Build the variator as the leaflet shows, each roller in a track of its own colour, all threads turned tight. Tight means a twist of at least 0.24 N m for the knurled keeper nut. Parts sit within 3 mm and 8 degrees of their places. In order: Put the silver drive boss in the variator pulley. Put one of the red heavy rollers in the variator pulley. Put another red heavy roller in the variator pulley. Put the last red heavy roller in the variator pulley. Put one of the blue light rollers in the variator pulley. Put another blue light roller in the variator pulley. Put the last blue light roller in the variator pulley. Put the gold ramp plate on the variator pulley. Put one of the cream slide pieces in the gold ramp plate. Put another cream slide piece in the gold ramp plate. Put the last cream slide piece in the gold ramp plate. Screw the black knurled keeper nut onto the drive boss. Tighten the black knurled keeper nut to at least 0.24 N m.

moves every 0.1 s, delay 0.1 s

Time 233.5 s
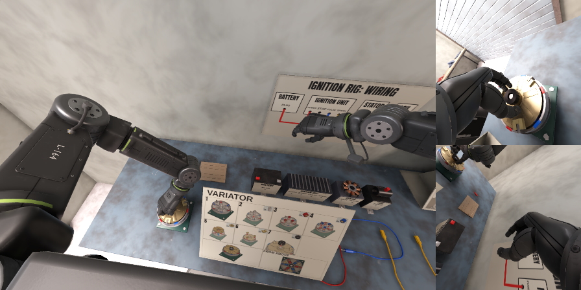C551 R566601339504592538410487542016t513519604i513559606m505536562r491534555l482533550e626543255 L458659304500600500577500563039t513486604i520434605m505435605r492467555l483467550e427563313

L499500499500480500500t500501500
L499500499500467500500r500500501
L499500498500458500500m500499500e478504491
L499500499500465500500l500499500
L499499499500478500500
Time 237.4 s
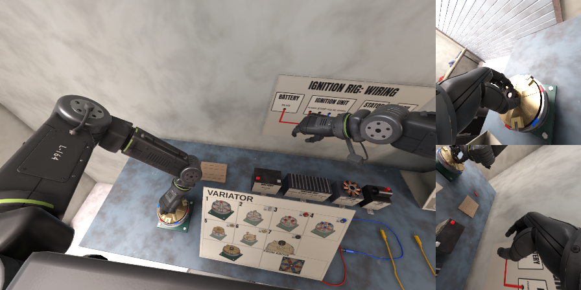C551 R566601339504592538410487542016t513519604i513559606m505536562r491534555l482533550e626543255 L459659304500600499578500563024t520477604i521439605m504440606r492466549l482467545e428563313

Lt501501500i500497500m501499500
Lt500501499i500497500m500498499
L498497499t499506500i500495500m500495500r500500501l500500501
L499487499t495508500i499497500m500496500r500500503l500500502e505483504
L499473497500498500500t493507500i499500500m500498500r500500503l500500503e502473504
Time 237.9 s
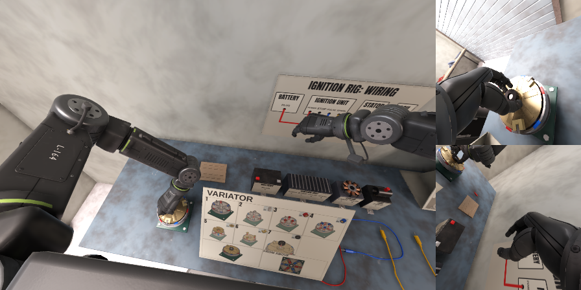C551 R566601339504592538410487542016t513519604i513559606m505536562r491534555l482533550e627543255 L458658304500600500578500563036t520483604i521434605m505436605r492466551l482467546e427562313

L498459491501490500500t494503500r500500503e489465500
L497450483502480499500t496500500i500502500r500500503e474464494
Re499498502 L496450476503470499500l500500501e463467487
L495453471503464498500l500500502e457473481
L495457468503460498500
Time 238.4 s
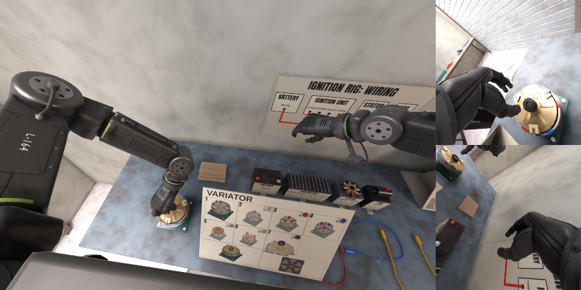C551 R566601339504592538410487542016t513519604i513559606m505536562r491534555l482533550e626542255 L457643299501600503563497578037t513486604i520436605m505436605r492466555l482467549e421550312

L495459467503459498500t499500500
L495460467503459497500
L495460468503460497500
L496465471502464497500
L497471475501470497500
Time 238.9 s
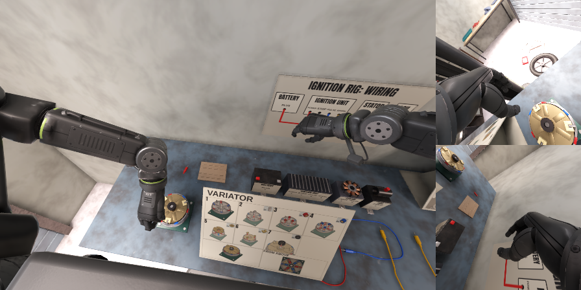C551 R566601339504592538410487542016t513519604i513559606m505536562r491534555l482533550e626542255 L456625286502600509509490599037t513486604i520436605m505436605r492466555l482467550e397542296

L498480482501478498500
L499487488500486498500e480505478
L499493494500492499500e489505487
Le494505493
hold
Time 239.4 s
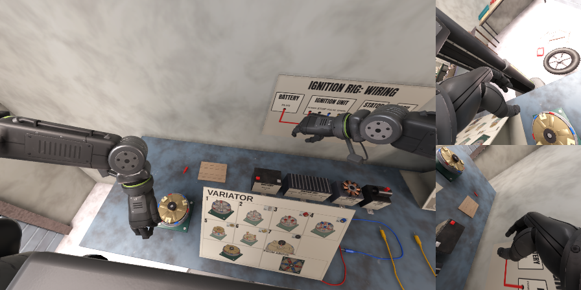C551 R566601339504592538410487542016t513519604i513559606m505536562r491534555l482533550e626542256 L455620282502599511488490599037t513486604i520436605m505436605r492466555l482467550e389543288

L500499498
hold
hold
hold
hold
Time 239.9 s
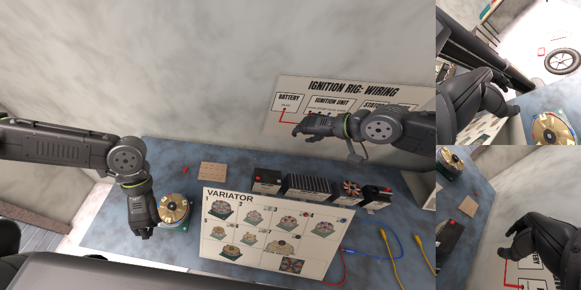C551 R566601339504592538410487542016t513519604i513559606m505536562r491534555l482533550e626542256 L455619282502599510487490599037t513486604i520436605m505436605r492466555l482467550e389543287

hold
L500499499
hold
hold
hold
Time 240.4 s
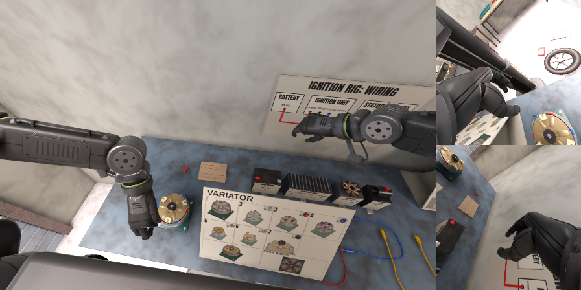C551 R566601339504592538410487542016t513519604i513559606m505536562r491534555l482533550e626542256 L455619282502599510487490599037t513486604i520436605m505436605r492466555l482467550e389543287

L500500499
done
